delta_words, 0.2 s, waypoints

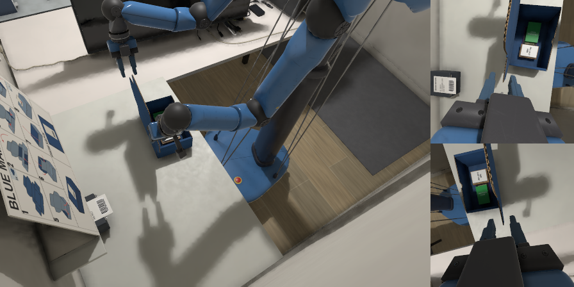R -236 852 811, 15 93 -35, -90 -2 -43, 33. L -99 851 526, -31 91 26, 89 18 42, 31. Base. Camera 1877, 9 85 52, 99 -11 0

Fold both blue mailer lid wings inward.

R right 0 tipaway 0 L left 1 near 1 tipaway 0 B500500500
